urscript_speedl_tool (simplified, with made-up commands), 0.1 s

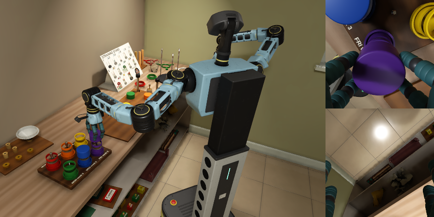R 401 643 1583, 0 100 0, -90 0 -43, 112, tips 19 -66 131, 19 66 131, -19 66 131, -19 -66 131. L -292 781 1021, 0 100 0, -58 0 81, 45, tips 19 30 131, 19 -32 131, -19 -31 131, -19 29 131. Base. Camera 927, 3 51 86, 100 -6 0

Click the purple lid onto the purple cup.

right: speedl(in_tool([0.000, 0.000, 0.000, 0.00, 0.00, 0.00]), a=5)
right: rq_move(0)
right: set_thumb([0.000, 0.000, 0.000])
right: set_index([0.000, 0.000, 0.000])
right: set_middle([0.000, 0.000, 0.000])
right: set_ring([0.000, 0.000, 0.000])
left: speedl(in_tool([-0.009, 0.009, 0.068, 0.00, 0.00, 0.00]), a=5)
left: rq_move(186)
left: set_thumb([0.000, 0.000, 0.000])
left: set_index([0.000, 0.000, 0.000])
left: set_middle([0.000, 0.000, 0.000])
left: set_ring([0.000, 0.000, 0.000])
set_base([0.000, 0.000, 0.00])
